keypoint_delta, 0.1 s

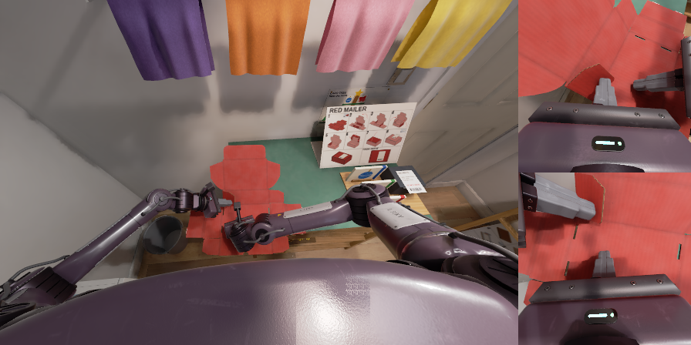R -87 724 243, -18 82 54, 95 1 31, 0. L -132 698 309, 64 71 29, 41 0 -91, 0. Base. Head -5 56. Camera 1587, 0 83 56, 100 0 0

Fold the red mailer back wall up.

R503508500502503497502503498 L473490477503495507502495506 B500500500
